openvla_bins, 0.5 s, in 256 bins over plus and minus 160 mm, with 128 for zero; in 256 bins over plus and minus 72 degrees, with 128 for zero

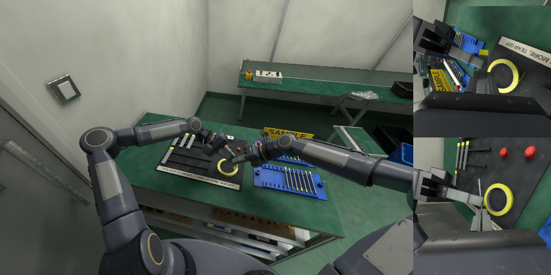R 126 105 663, -72 35 60, 69 39 61, 2. L 106 86 685, 72 60 34, -69 61 39, 19. Base. Camera 635, 0 -72 -70

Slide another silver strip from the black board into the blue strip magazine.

142 134 129 126 133 126 0 119 121 129 125 123 127 78 128 128 128
